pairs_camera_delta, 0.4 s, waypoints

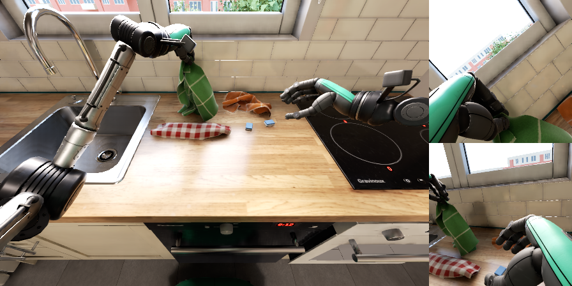R 198 -101 436, -77 27 58, 0 -91 42, 47, tips 15 16 124, 21 78 125, 4 78 125, -13 78 122, -27 80 109. L -74 -267 512, 20 18 96, -28 95 -12, 0, tips 12 -37 125, 17 -50 125, 4 -49 126, -12 -47 122, -28 -48 109. Base. Head 0 39. Camera 560, 0 -71 -71

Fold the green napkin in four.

R: position x=+0 y=+0 z=+0 grip=+1 index index_x=+0 index_y=+1 index_z=+0 middle middle_x=+0 middle_y=+0 middle_z=+0 ring ring_x=+0 ring_y=-1 ring_z=+1 little little_x=+0 little_y=+0 little_z=+0 | L: position x=-9 y=+0 z=-29 rotation rx=+1.2 ry=+0.2 rz=-0.2 thumb thumb_x=+6 thumb_y=-27 thumb_z=-10 index index_x=+3 index_y=+15 index_z=-6 middle middle_x=+1 middle_y=+8 middle_z=-4 ring ring_x=+0 ring_y=+0 ring_z=+0 little little_x=+0 little_y=+0 little_z=+0 | head pan=+0.1 tilt=+0.1
